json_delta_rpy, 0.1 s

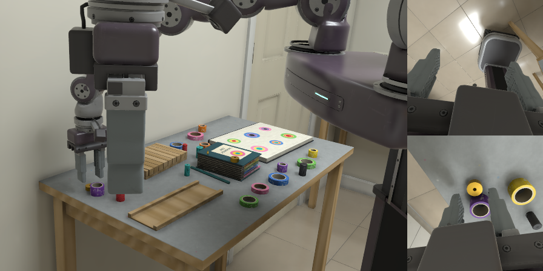R 553 -332 44, -1 1 -100, -85 -52 1, 38. L 466 339 361, 0 0 -100, 0 -100 0, 94. Base. Camera 467 727 515, -17 -93 -32, -98 16 6

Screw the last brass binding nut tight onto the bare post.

{}
